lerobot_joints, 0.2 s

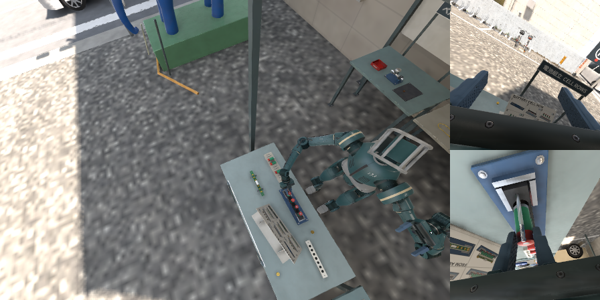R joints 59 33 -71 69 102 -62 -69, 540 -97 90, 0 64 -77, -100 -1 -1, 25. L joints 33 77 47 134 76 -93 -130, 316 400 646, 99 8 -7, 9 -96 28, 110. Torso joints 464. Base. Camera 1011 118 1743, -7 -45 -89, -92 37 -12
{"right_j1.pos": 58.6, "right_j2.pos": 32.7, "right_j3.pos": -71.4, "right_j4.pos": 69.2, "right_j5.pos": 102.1, "right_j6.pos": -62.1, "right_j7.pos": -68.7, "right_grip.pos": 23, "left_j1.pos": 33.1, "left_j2.pos": 77.0, "left_j3.pos": 47.2, "left_j4.pos": 133.7, "left_j5.pos": 76.3, "left_j6.pos": -93.3, "left_j7.pos": -129.8, "left_grip.pos": 100, "t1.pos": 464.3, "forward.pos": 0.0, "left.pos": 0.0, "turn_left.pos": 0.0}

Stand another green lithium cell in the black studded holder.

{"right_j1.pos": 58.1, "right_j2.pos": 32.3, "right_j3.pos": -71.3, "right_j4.pos": 68.4, "right_j5.pos": 102.0, "right_j6.pos": -61.7, "right_j7.pos": -69.4, "right_grip.pos": 15, "left_j1.pos": 33.1, "left_j2.pos": 77.0, "left_j3.pos": 47.2, "left_j4.pos": 133.8, "left_j5.pos": 76.3, "left_j6.pos": -93.3, "left_j7.pos": -129.8, "left_grip.pos": 100, "t1.pos": 464.3, "forward.pos": 0.1, "left.pos": 0.0, "turn_left.pos": 0.0}
